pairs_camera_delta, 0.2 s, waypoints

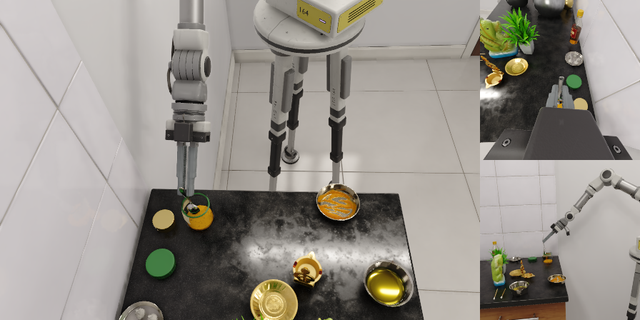R -109 59 762, -6 99 11, -98 -8 16, 7. Camera 1677, -8 -59 -80

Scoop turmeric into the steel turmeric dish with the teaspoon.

position x=+2 y=+21 z=+26 rotation rx=-2.8 ry=+0.4 rz=+1.2 grip=-7
